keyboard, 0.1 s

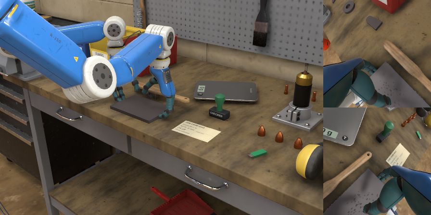R -42 504 1119, -50 77 39, 59 63 -51, 83, tips 15 4 124, 21 102 123, 4 102 124. L -122 504 1193, 45 77 -44, 58 -63 -51, 82, tips 15 -4 125, 20 -101 123, 4 -102 124. Base. Camera 550, -1 43 90, 100 3 0

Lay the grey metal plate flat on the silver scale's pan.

R> x15 index 0 -3 0 middle 0 -2 0 L> x15 index 0 2 0 middle 0 2 0
